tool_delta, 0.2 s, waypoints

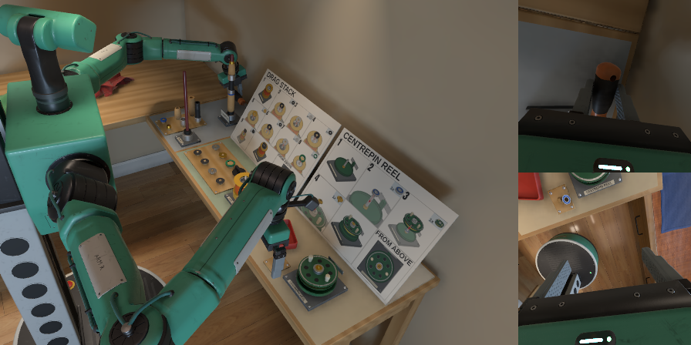R 60 745 628, 0 100 0, 40 0 -92, 110. L -43 898 1625, 17 97 17, 84 -23 50, 33. Base. Camera 949, 4 63 77, 100 -6 0

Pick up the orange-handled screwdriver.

R500500500500500500500 L539500469500500500467 B500500500
